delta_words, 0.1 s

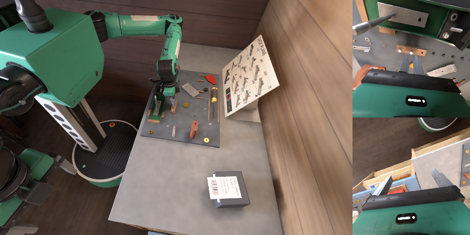R -253 401 72, 0 100 0, 31 0 95, 110. L 17 655 589, 19 98 -2, 15 0 99, 13. Base. Camera 716, 3 81 59, 100 -4 0

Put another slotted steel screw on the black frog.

R right 0 L right 0 tipaway 0 B500500500
